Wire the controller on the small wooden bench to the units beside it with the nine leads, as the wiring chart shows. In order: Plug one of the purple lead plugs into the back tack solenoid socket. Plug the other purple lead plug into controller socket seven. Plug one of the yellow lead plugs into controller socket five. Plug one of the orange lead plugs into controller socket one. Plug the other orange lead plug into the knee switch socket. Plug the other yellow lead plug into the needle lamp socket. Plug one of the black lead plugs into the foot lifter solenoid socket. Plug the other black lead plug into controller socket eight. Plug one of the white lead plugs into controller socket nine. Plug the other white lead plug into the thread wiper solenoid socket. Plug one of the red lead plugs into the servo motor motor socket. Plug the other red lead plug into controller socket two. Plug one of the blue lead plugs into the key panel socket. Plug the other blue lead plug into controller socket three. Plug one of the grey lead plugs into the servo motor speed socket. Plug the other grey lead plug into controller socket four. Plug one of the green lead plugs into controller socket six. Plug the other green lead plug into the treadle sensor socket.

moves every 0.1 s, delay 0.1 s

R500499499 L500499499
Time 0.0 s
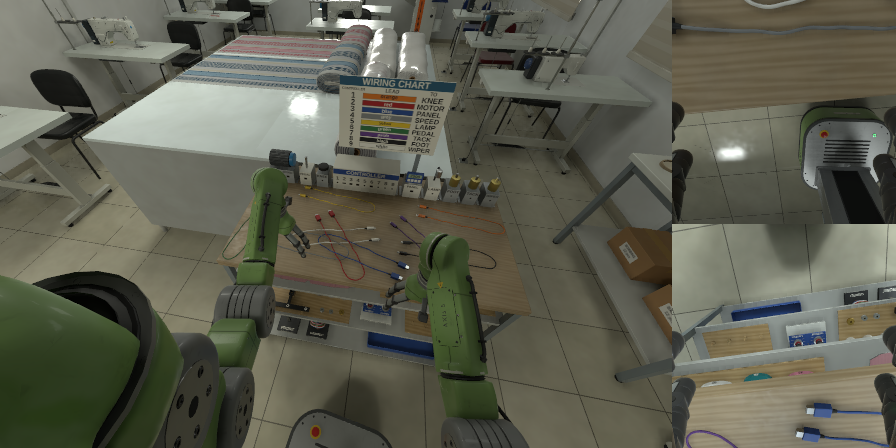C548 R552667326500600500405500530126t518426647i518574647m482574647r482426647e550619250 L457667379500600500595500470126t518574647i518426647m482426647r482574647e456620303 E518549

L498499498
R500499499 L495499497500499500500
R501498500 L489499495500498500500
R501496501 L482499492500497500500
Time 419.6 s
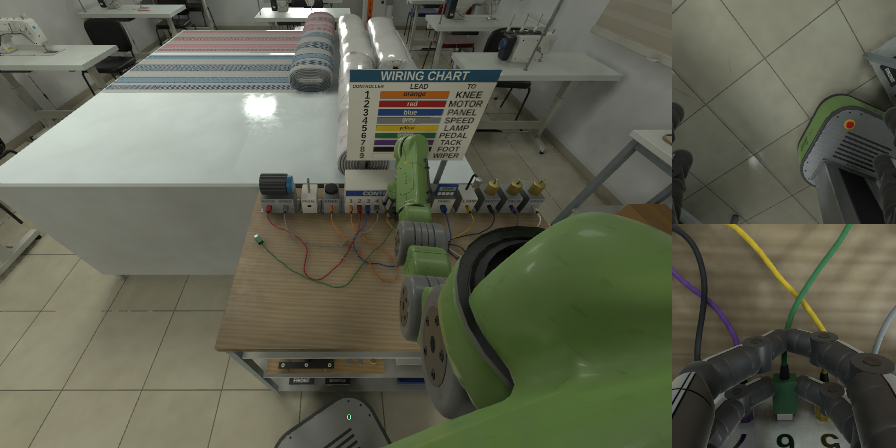C549 R551666407500600495400500498000t518497646i518506646m482514646r482486646e543610333 L358672228500600500561500579126t518574647i518426647m482426647r482574647e431632221 E470550

R501499508
R501499509501500500500
R501499509
R500499507
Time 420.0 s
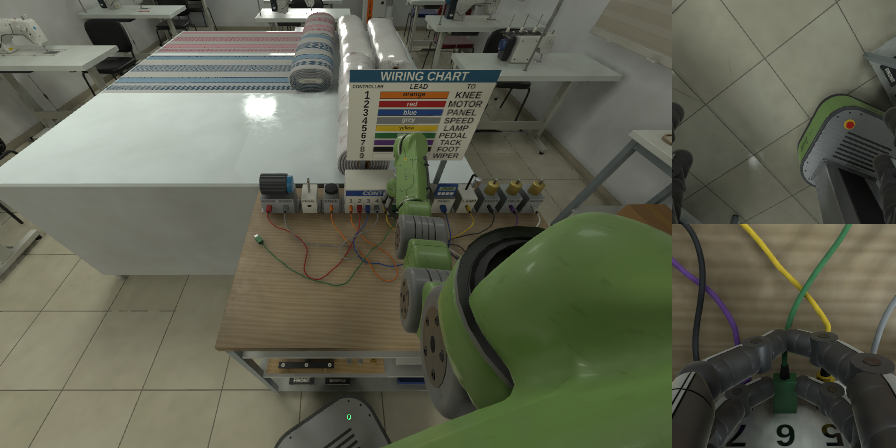C549 R551666409500600495400500498000t518497646i518506646m482514646r482486646e543608336 L358672229500600500561500579126t518574647i518426647m482426647r482574647e431632221 E470550

R501499506
hold
R501499504
R501499501
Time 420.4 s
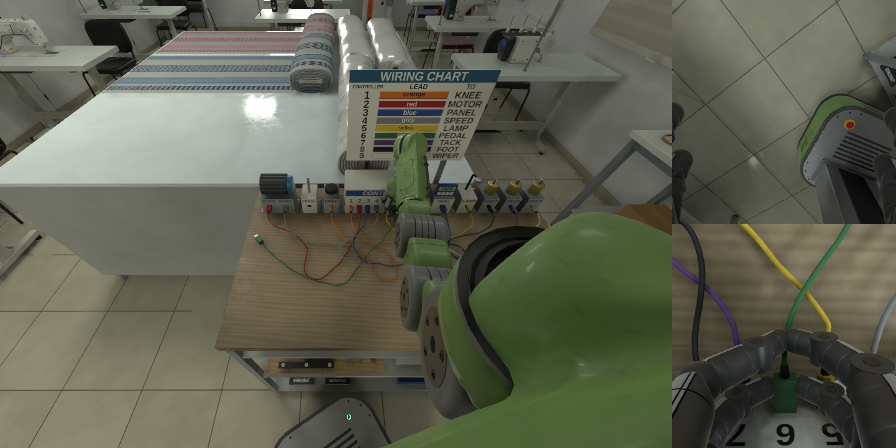C549 R551666409500600495400500498000t518497646i518506646m482514646r482486646e543608337 L357672229500600500561500579126t518574647i518426647m482426647r482574647e431632222 E470550

R501499498
R500499497
R500499497
hold
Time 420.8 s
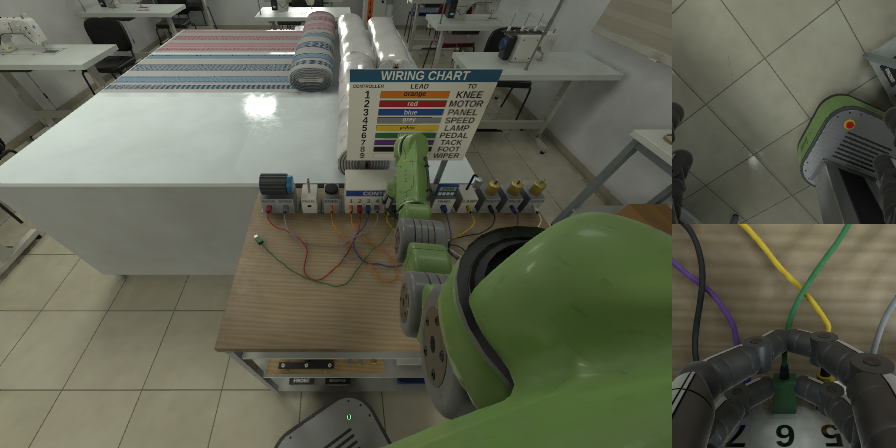C549 R551666407500600496400500498000t518497646i518506646m482513646r482486646e543609333 L358672228500600499561501579126t518574647i518426647m482426647r482574647e431632220 E470550

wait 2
Rt500527482i500463473m500461475
Rt500518488i500472482m500469483r500530483
Rt500500497i500493495m500487495r500512495
Rt500488500i500509500m500501500r500498500
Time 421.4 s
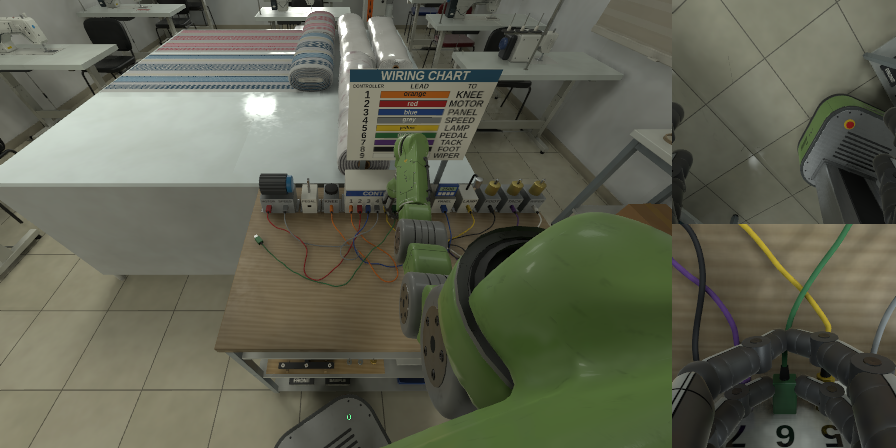C549 R551666407500600496400500498000t518496646i518506646m482514646r482486646e543610333 L358672228500600499561501579126t518574647i518426647m482426647r482574647e431632220 E470550

Rt500487500i500512501m500503500r500497500
Rt500490501m500503500r500497500
Ri500506501m500503500
hold
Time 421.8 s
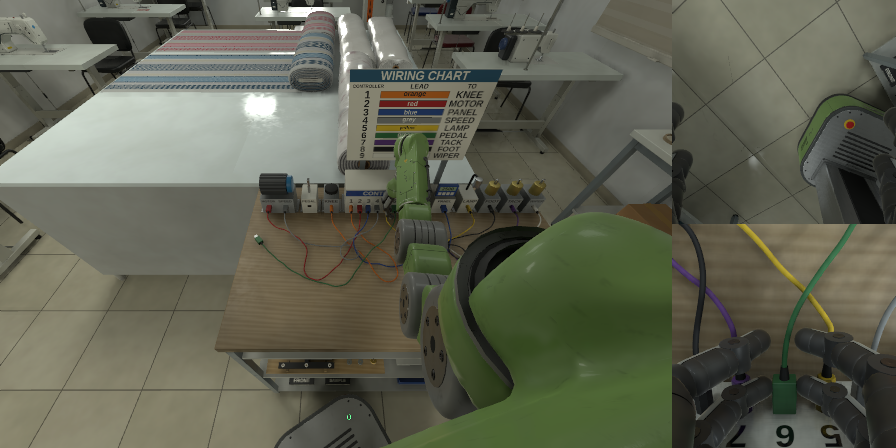C549 R551666407500600496400500498016t518484646i518516646m482516646r482484646e543610333 L358672228500600499561501579126t518574647i518426647m482426647r482574647e431632220 E470550

Rr500498501
R500498499r500497501
R500494498
R500488496
R499484494501500500500m500499500r500500501
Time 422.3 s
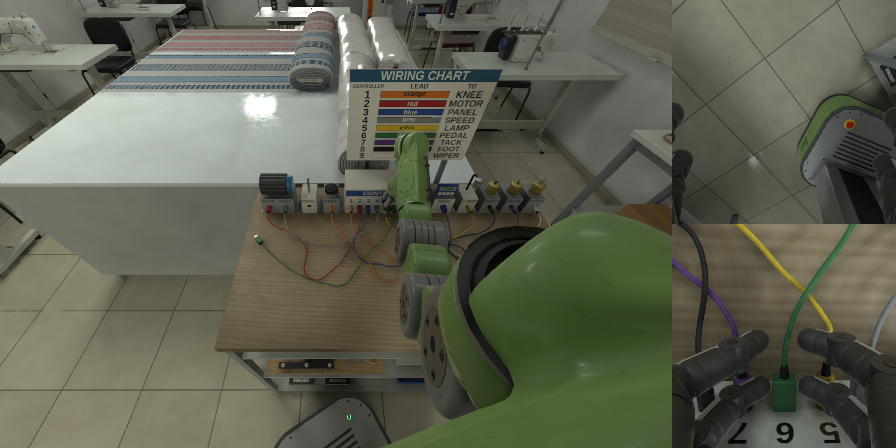C549 R551664407500600496400500498018t518483646i518517646m482518647r482482647e543609333 L358672228500600499561501579126t518574647i518426647m482426647r482574647e431632220 E470550

R493483489501499500500m500499500r500501500
R485485483501497500500
R474489482501494500500
R464494482501492500500
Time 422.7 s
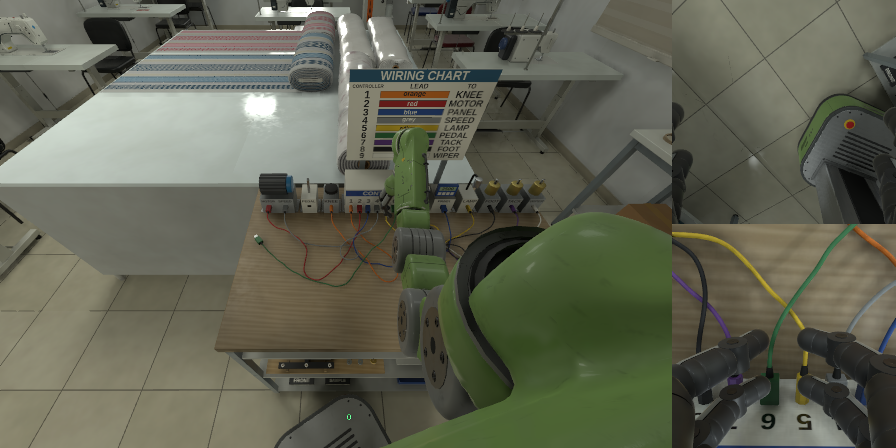C549 R546658402500600498400500494018t518483646i518517646m482517646r482482647e541611329 L358672228500600499561501579126t518574647i518426647m482426647r482574647e431632220 E470550

R456497483500491500500
R452499485500490500500
R451500487500489500500
R451500487500489500500
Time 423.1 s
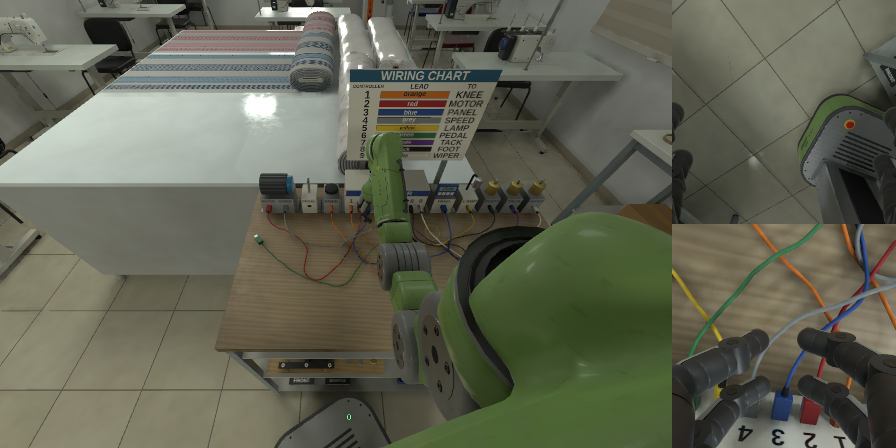C549 R527657395501600500402501480018t518483646i518517646m482517646r482482647e533615322 L358672228500600499561501579126t518574647i518426647m482426647r482574647e431632221 E470550

R451500486501489501500
R451500486501490501500
R451500487501490501500
R451500487500489501500
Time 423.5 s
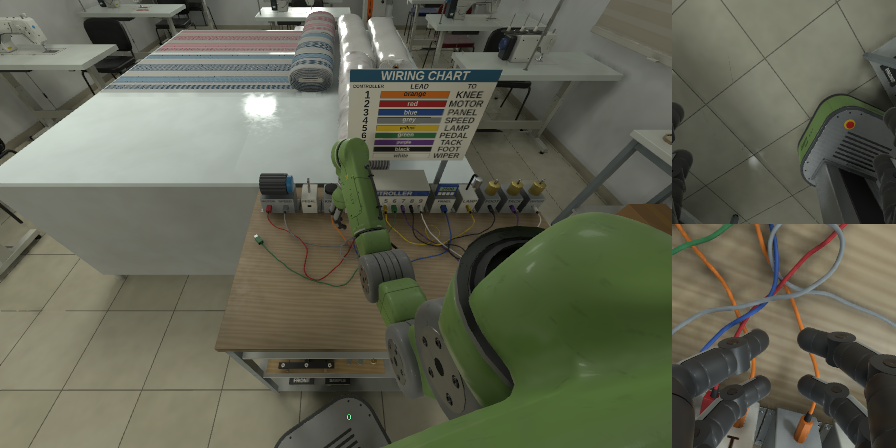C549 R505657390501600501406501465018t518483646i518517646m482517646r482482647e524617318 L358672228500600499561501579126t518574647i518426647m482426647r482574647e431632221 E470550

R451500487500489501500
R451500487501490501500
R452500487501490501500
R453498488501489501500
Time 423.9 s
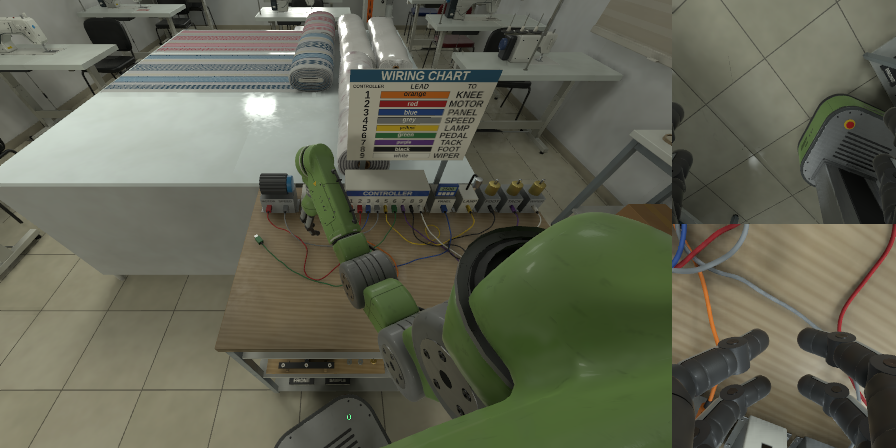C549 R483658384500600502413501450018t518483646i518517646m482517646r482482647e515617316 L358672228500600499561501579126t518574647i518426647m482426647r482574647e431632220 E470550

R457499488501490501500
R464499490501492501500
R475500493501495501500
R485500495500497501500
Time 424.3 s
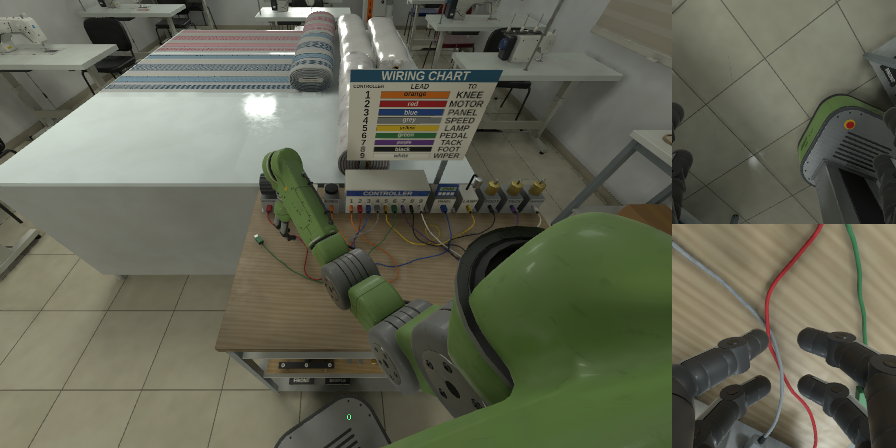C549 R465658380500600503421501439018t518483646i518517646m482517646r482482647e507616315 L358672228500600499561500579126t518574647i518426647m482426647r482574647e431632221 E470550

R494499498500498501500
R499499499
hold
hold
hold
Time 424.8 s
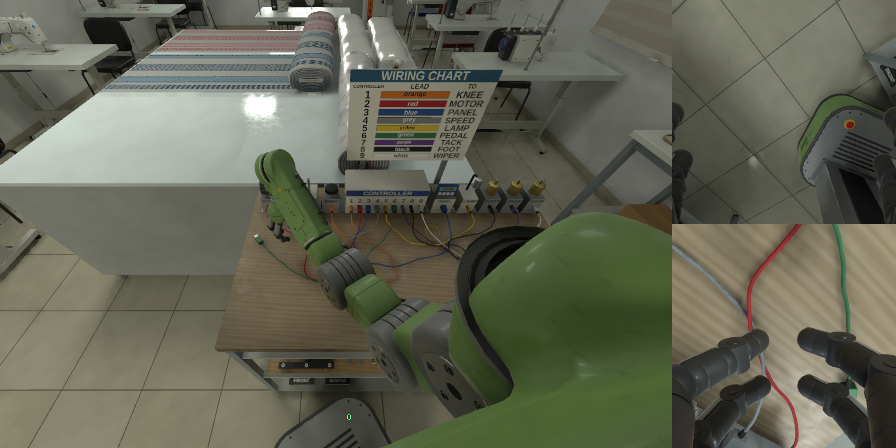C549 R462658379499600503423501437018t518483646i518517646m482517646r482482647e505615315 L358672228500600499561500579126t518574647i518426647m482426647r482574647e431632220 E470550

hold
R502500500
R503500500
hold
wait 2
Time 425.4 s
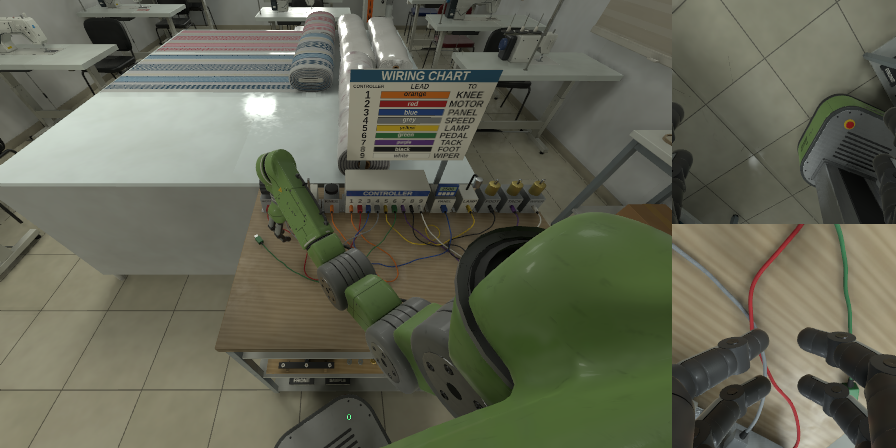C549 R463658379499600503422501437018t518483646i518517646m482517646r482482647e505615315 L358672228500600499561500579126t518574647i518426647m482426647r482574647e431632220 E470550

B502504500
B509514500
B517528500
R495500500 B523538500
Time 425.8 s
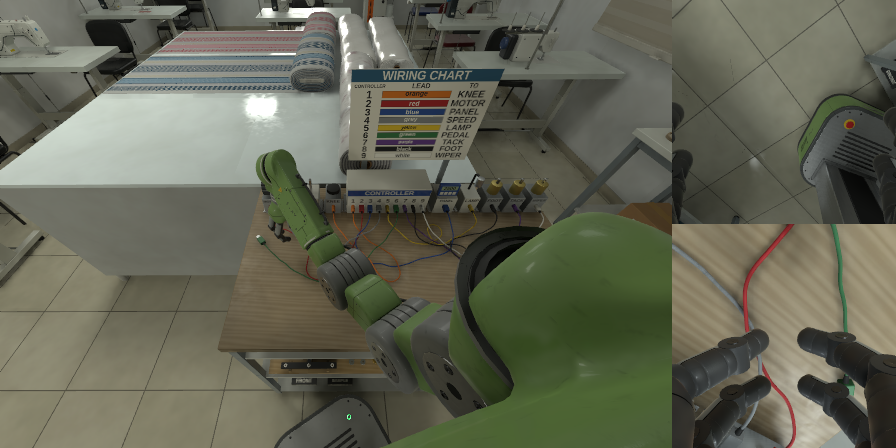C549 R461658380498600503422500437018t518483646i518517646m482517646r482482647e503615315 L356671228499600500561501579126t518574647i518426647m482426647r482574647e430632221 E470550

B524540500
B521535500
B514525500
hold
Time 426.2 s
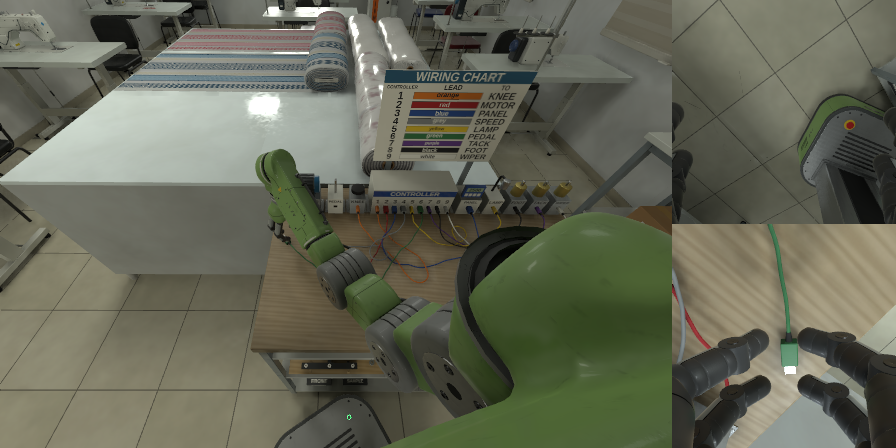C549 R464658379500600503422502437018t518483646i518517646m482517646r482482647e510615315 L359673228501600499561500579126t518574647i518426647m482426647r482574647e437632220 E470550

hold
hold
hold
hold
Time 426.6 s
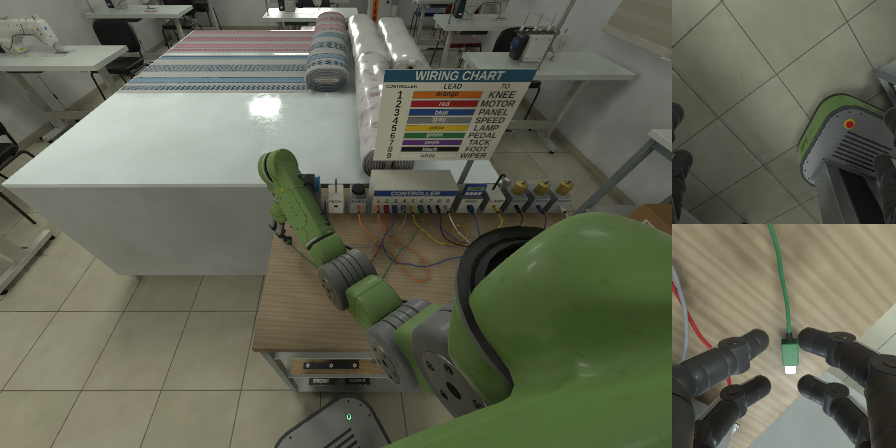C549 R462657380498600503422500437018t518483646i518517646m482517646r482482647e503616315 L357671228499600500561501579126t518574647i518426647m482426647r482574647e430632221 E470550

hold
hold
hold
hold
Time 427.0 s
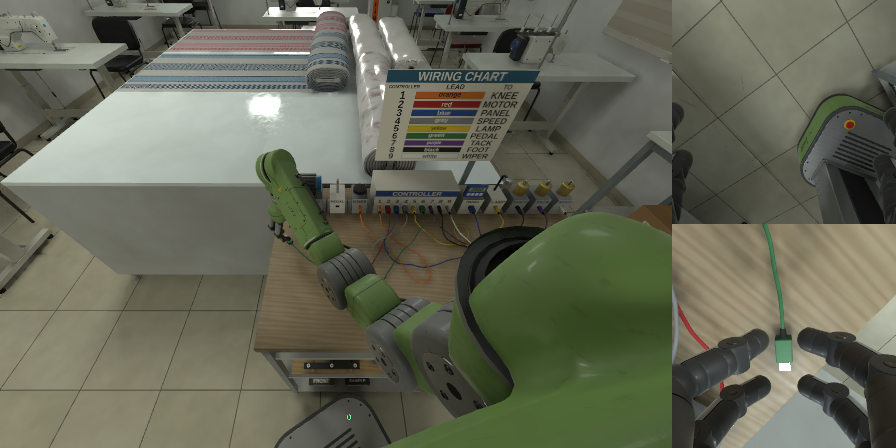C549 R463658379499600503422501437018t518483646i518517646m482517646r482482647e506615315 L358673228500600499561500579126t518574647i518426647m482426647r482574647e433632220 E470550

hold
R502504499t500496500i500504500m500504500r500497500
R500509499
R500516499500499500500
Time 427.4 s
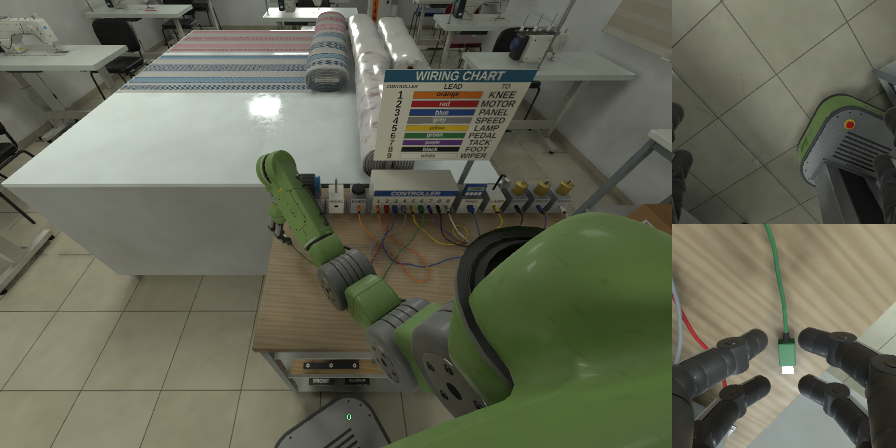C549 R462659379499600503422501437021t518481646i518518646m482519647r482481647e504616315 L358672228500600500561500579126t518574647i518426647m482426647r482574647e431632221 E470550

R502522500500499501500
R503525499500499501500
R504524499500499501500
R503519499
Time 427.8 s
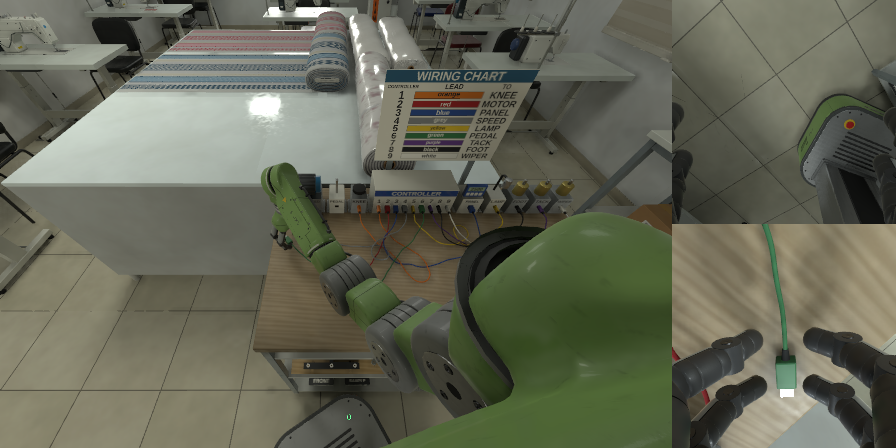C549 R463669379498600502423500436026t518479646i518521646m482521647r482479647e506620314 L358672228500600499561500579126t518574647i518426647m482426647r482574647e431632220 E470550

R501513499
R501507499
R501503499
hold
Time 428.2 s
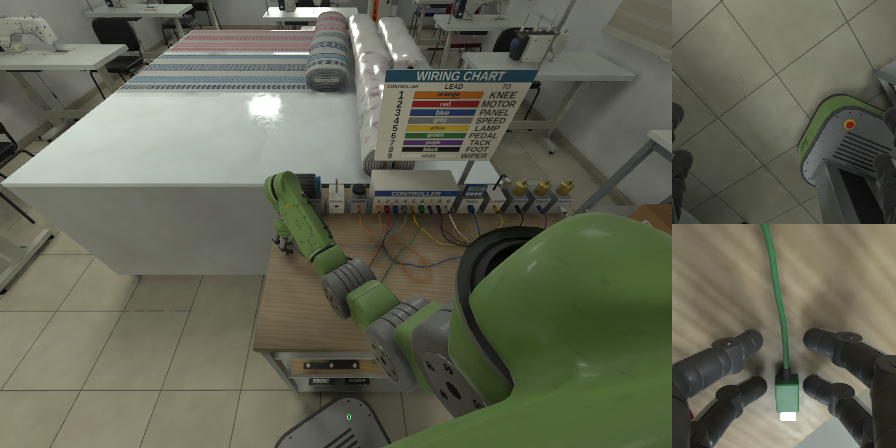C549 R463674379498600502424500435026t518479646i518521646m482521647r482479647e507622313 L358672228500600499561500579126t518574647i518426647m482426647r482574647e431632220 E470550

R501500500
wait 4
R501499499
hold
hold
Rt500502500i500497500m500497500r500504500
Rt500505500i500495500m500495500r500506500
hold
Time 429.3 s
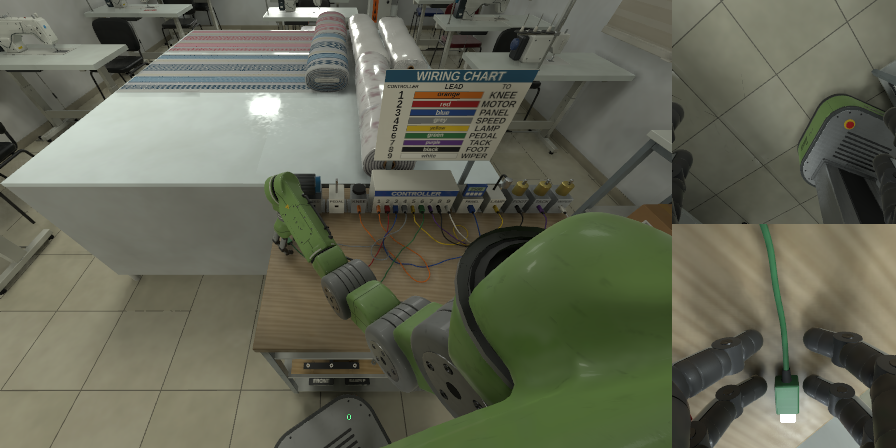C549 R463675379498600503424500436025t518479646i518520646m482521647r482480647e507622313 L358672228500600499561500579126t518574647i518426647m482426647r482574647e431632221 E470550

Rt500504500i500495500m500495500r500506499
Rt500504500i500495500m500495500r500506499
Rt500504500i500495500m500499500r500501500
Rt500504500i500495500m500500499
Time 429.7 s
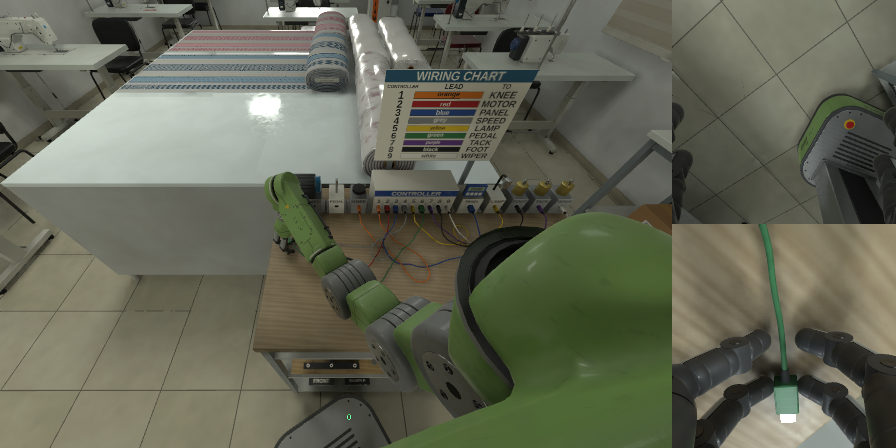C549 R463675379498600503424500436014t518485646i518515647m482517647r482485647e507622313 L358672228500600499561500579126t518574647i518426647m482426647r482574647e431632221 E470550

Rt500505500i500495500m500500499
Rt500504500i500495500r500501499
Rt500504500i500495500
Rt500505500i500495500
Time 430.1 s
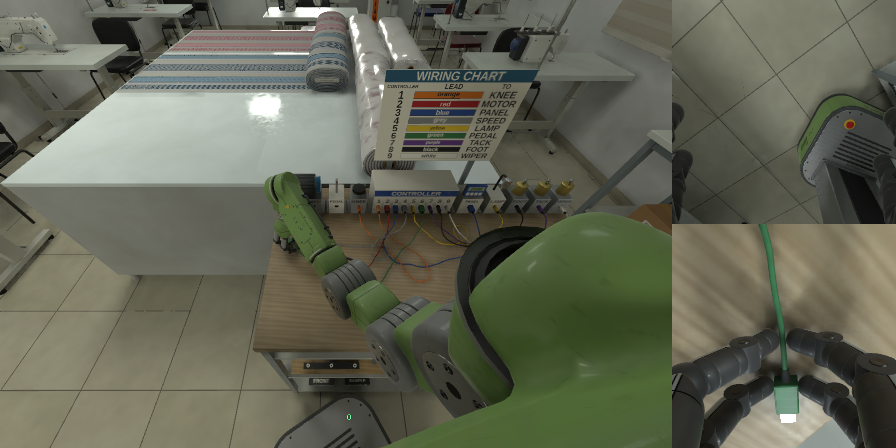C549 R463675379498600503424500436002t518491646i518509647m482517647r482485647e507622313 L358672228500600499561500579126t518574647i518426647m482426647r482574647e431632221 E470550

Ri500494500
Rt500506500i500493499
Rt500503498i500496498m500498499r500502499
Rt500514493i500480490m500482493r500518493
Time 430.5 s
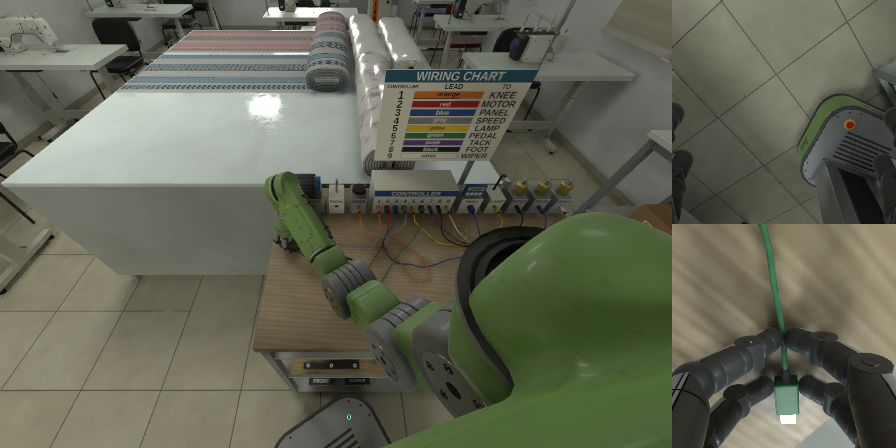C549 R463674379498600503424500436000t518492648i518508648m482517647r482485647e507622313 L358672228500600500561500579126t518574647i518426647m482426647r482574647e431632221 E470550

Rt500525486i500466478m500468484r500532483
Rt500532480i500458468m500460475r500540474
R501498499t500531480i500459469r500539475
R501496499t500528481m500461476
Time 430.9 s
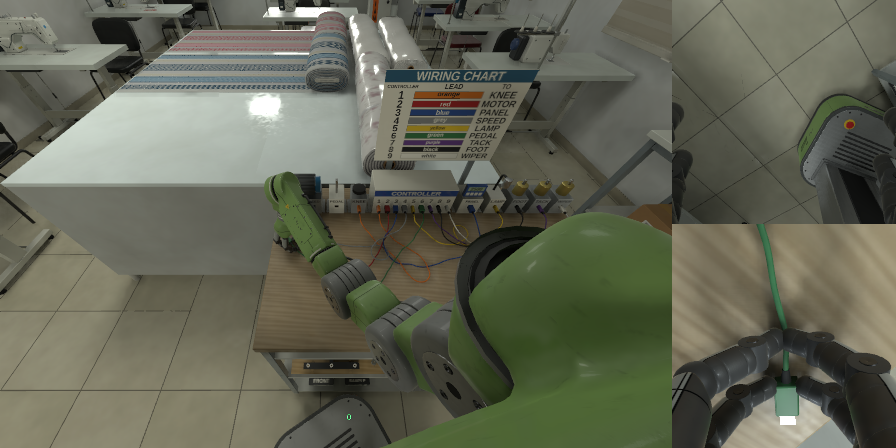C549 R463675379498600502424500436000t519495647i518505647m482515646r482487646e507622313 L358672228500600499561500579126t518574647i518426647m482426647r482574647e431632221 E470550

R501493500i500462471
R501490500
R501486500
R501484499
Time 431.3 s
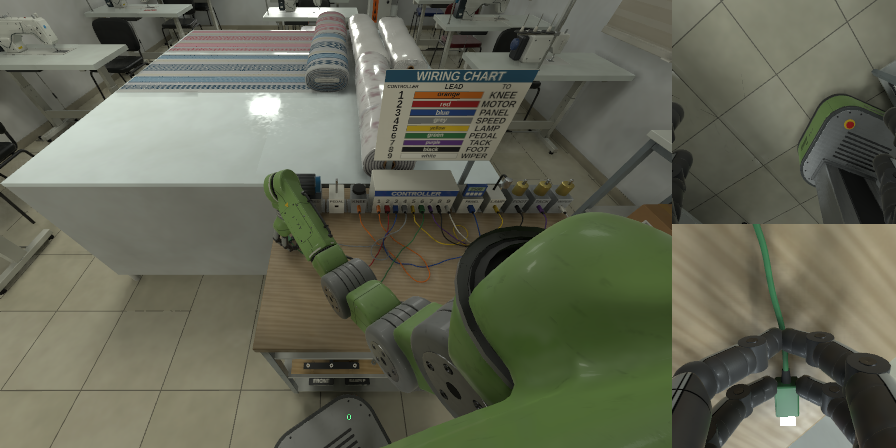C549 R463672379498600503424500435000t519494647i518504646m482515646r482488646e507621314 L358672228500600499561500579126t518574647i518426647m482426647r482574647e431632221 E470550

R501483499
R500484499
R501488500
R501493500
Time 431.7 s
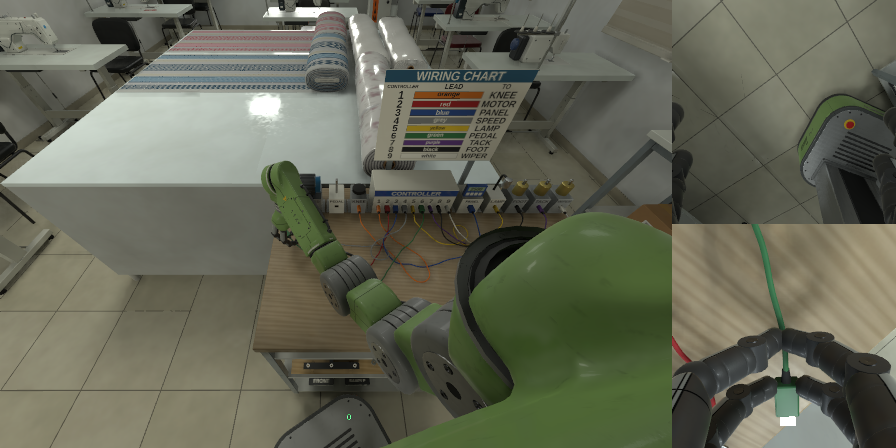C549 R463665379497600503424500435000t519494647i518504646m482515646r482488646e506619314 L358672228500600499561500579126t518574647i518426647m482426647r482574647e431632221 E470550

R501496500
R501498499
hold
hold
